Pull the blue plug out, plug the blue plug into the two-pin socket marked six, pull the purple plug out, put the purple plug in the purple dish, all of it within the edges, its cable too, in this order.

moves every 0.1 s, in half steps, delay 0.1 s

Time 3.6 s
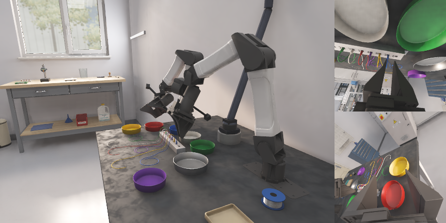C514 R467561527440529425437541566075 L511578454451585483538503408018

L481532494
L487526492
L493520493
hold
hold
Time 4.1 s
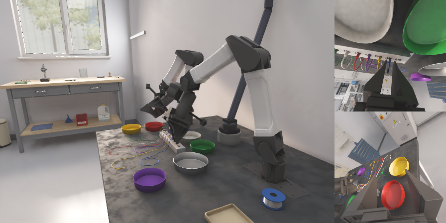C514 R467561527440529425437541566075 L507581454450585483538504407018

hold
hold
hold
L502510499498502497482
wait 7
L501492497499500498500
L497474499501500502500
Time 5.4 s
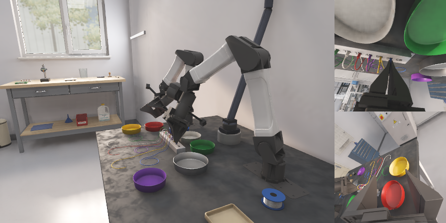C514 R467561527440529425437541566075 L507581454450585484537504407004

L497466499503500501500
L499464496504500502500
L505468487
L510480476504500502500
L516498470503500501500
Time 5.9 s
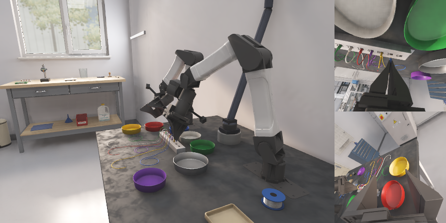C514 R467561527440529425437541566075 L507577453449584485538507408004

L513510474
L509512484502500499500
L504506492
L503500498
hold
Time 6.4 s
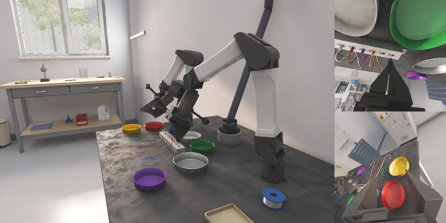C514 R467561527440529425437541566075 L509579449449585485538507408004

L500496500
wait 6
L501498497498500501500
L501498494496500501500
L500502493
L501506494496500498500
L502512496496500498500
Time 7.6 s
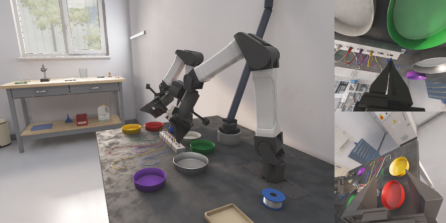C514 R467561527440529425437541566075 L509579448449585484538505408004

L502516496495500496500
L501516494495500496500
L502516496495500496500
L502516496495500496500
L503516493494500495500
